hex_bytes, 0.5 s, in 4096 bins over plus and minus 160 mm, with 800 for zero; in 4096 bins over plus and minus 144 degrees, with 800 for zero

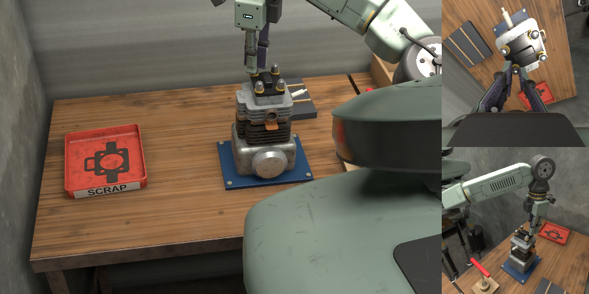R 55 599 929, 0 100 0, -35 0 -94, 13. Base. Camera 846, -1 66 75, 100 2 0

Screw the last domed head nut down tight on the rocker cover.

8057E88027FF802B53EF7800800800
